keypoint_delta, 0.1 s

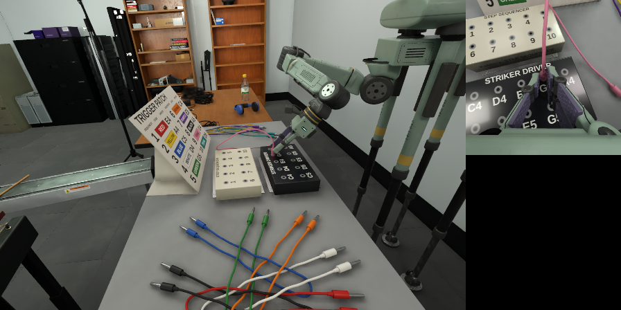R 140 370 696, -65 75 12, 20 1 98, 13. Base. Camera 447, -3 49 87, 100 6 0

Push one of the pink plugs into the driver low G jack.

R499510501505502512500502487 B500500500
